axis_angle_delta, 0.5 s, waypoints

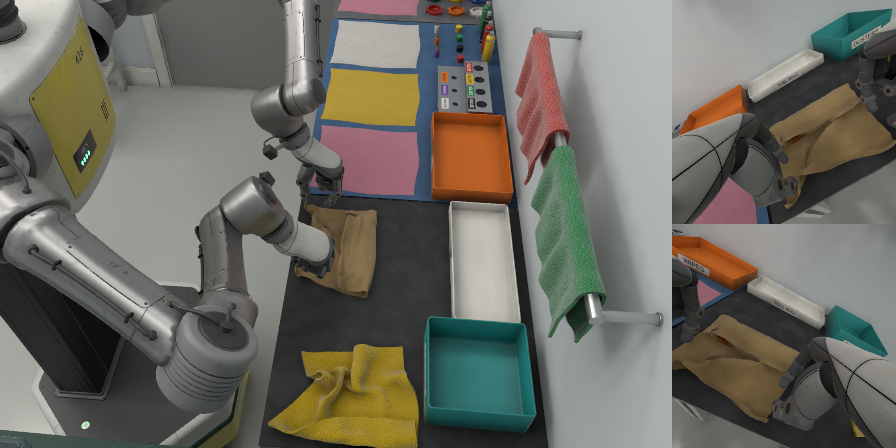R 500 -48 48, -10 15 -98, 99 -10 -12, 9, tips 16 33 133, 17 69 134, 7 47 79, -11 44 70. L 501 121 49, -12 -13 -98, -99 2 11, 11, tips 16 -31 133, 17 -70 134, 7 -47 79, -11 -43 71. Base. Camera 608 -766 1036, -5 64 -77, 100 7 0

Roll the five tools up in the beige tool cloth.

right position: -2.4 1.2 -0.8; rotation: -0.11 -0.99 0.13 9.4; gripper: 0.2; thumb: 0.0 0.2 0.0; index: 0.0 -0.2 0.0; middle: 0.0 0.0 0.0; ring: 0.0 0.0 0.0
left position: -2.5 1.9 -0.9; rotation: 0.01 -0.93 0.36 10.0; gripper: 0.5; thumb: 0.0 -0.2 0.0; index: 0.0 0.2 0.0; middle: 0.0 0.0 0.0; ring: 0.0 0.0 0.0
base: 0.0 0.0 0.0
